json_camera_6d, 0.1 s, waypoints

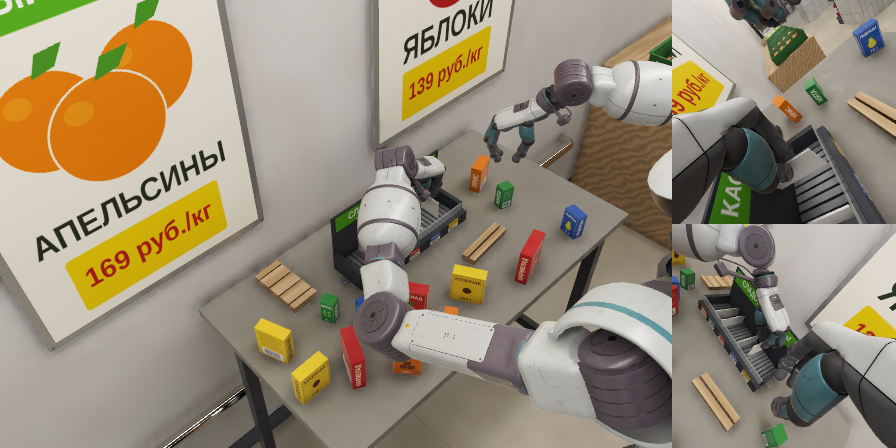R 442 -179 1673, 5 71 70, -94 -21 28, 24, tips 21 36 153, 34 80 155, 9 80 154. L 248 -82 1792, 4 55 83, -70 61 -37, 0, tips 21 -49 153, 34 -65 155, 9 -67 154. Base. Camera 1338, -5 -71 -70
{"right": {"position": [0.442, -0.179, 1.673], "rotation": [-0.344, 0.673, -0.655, -0.938, -0.207, 0.279], "gripper": 0.024, "thumb": [0.021, 0.036, 0.153], "index": [0.034, 0.080, 0.155], "middle": [0.009, 0.080, 0.154]}, "left": {"position": [0.248, -0.082, 1.792], "rotation": [0.714, 0.569, -0.408, -0.699, 0.609, -0.374], "gripper": 0.000, "thumb": [0.021, -0.049, 0.153], "index": [0.034, -0.065, 0.155], "middle": [0.009, -0.067, 0.154]}, "base": [0.000, 0.000, 0.000]}

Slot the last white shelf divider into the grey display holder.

{"right": {"position": [0.441, -0.179, 1.673], "rotation": [-0.345, 0.676, -0.651, -0.937, -0.209, 0.280], "gripper": 0.025, "thumb": [0.022, 0.035, 0.154], "index": [0.034, 0.081, 0.154], "middle": [0.008, 0.079, 0.154]}, "left": {"position": [0.250, -0.063, 1.810], "rotation": [0.720, 0.568, -0.400, -0.693, 0.622, -0.364], "gripper": 0.000, "thumb": [0.027, -0.074, 0.143], "index": [0.030, -0.051, 0.149], "middle": [0.008, -0.056, 0.149]}, "base": [0.000, 0.000, 0.000]}
